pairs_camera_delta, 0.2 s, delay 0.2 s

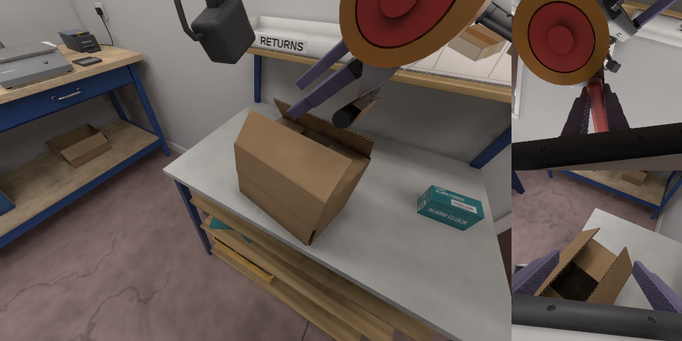R 93 -158 413, -65 40 65, 25 -69 68, 128. L 107 -241 162, 72 -49 49, -63 -19 75, 22. Base. Head 3 46. Camera 1295, 0 -70 -72

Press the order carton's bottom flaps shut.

R: position x=+2 y=+1 z=-1 rotation rx=+0.1 ry=+0.0 rz=+0.1 | L: position x=+2 y=+0 z=-2 rotation rx=-0.2 ry=+0.1 rz=-0.2 grip=-22 | base forward=+0 left=+0 turn_left=+2.7
